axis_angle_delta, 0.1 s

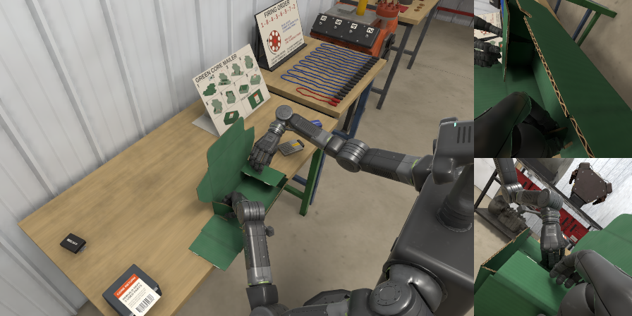R 593 -126 890, -4 45 -89, -9 89 45, 55, tips 15 13 124, 21 84 126, 4 81 125, -13 82 121, -27 84 109. L 596 88 826, 57 27 -77, -30 95 11, 0, tips 15 -38 124, 21 -50 126, 3 -49 125, -12 -48 121, -27 -48 109. Base. Camera 152 605 1796, 43 -56 -71, -79 -61 0

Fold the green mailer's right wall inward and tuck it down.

right position: 0.0 -0.1 0.1; rotation: 0.99 0.10 0.00 6.6; gripper: 4.5; thumb: -0.1 0.0 0.0; index: 0.0 -0.3 -0.1; middle: 0.0 0.1 0.0; ring: 0.0 0.0 0.1; little: 0.0 -0.1 0.0
left position: 0.0 0.0 -0.1; rotation: 0.01 0.70 0.72 0.1; thumb: 0.5 -3.9 -2.3; index: -0.2 2.3 -1.2; middle: 0.2 0.7 -0.4; ring: 0.1 0.4 -0.2; little: 0.0 0.0 -0.1
base: 0.0 0.0 0.0
